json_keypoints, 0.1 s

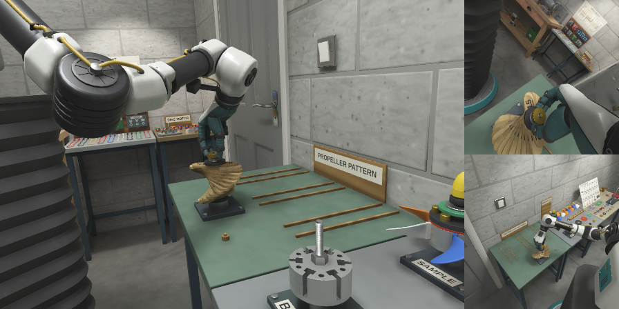R 399 -337 155, 0 0 -100, 26 96 0, 30, tips 15 22 124, 24 66 126, 6 67 126, -10 40 66, -22 39 59. Base. Camera -148 -867 322, 74 63 -22, 64 -77 -7
{"arm": {"points": [399.7, -337.3, 275.2, 392.9, -360.7, 155.1, 406.0, -312.9, 155.2], "thumb": [15.2, 21.7, 124.4], "index": [24.3, 66.0, 125.8], "middle": [5.9, 66.5, 126.3], "ring": [-10.0, 40.0, 66.2], "little": [-21.6, 39.4, 59.3]}, "base": [0.0, 0.0, 0.000]}

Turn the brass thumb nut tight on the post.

{"arm": {"points": [399.1, -338.0, 274.5, 387.6, -350.7, 154.6, 409.2, -326.1, 154.4], "thumb": [15.7, 34.4, 122.4], "index": [23.2, 61.7, 124.3], "middle": [5.9, 61.1, 123.8], "ring": [-10.0, 40.5, 63.7], "little": [-20.6, 39.4, 57.3]}, "base": [-0.2, 0.0, 0.000]}
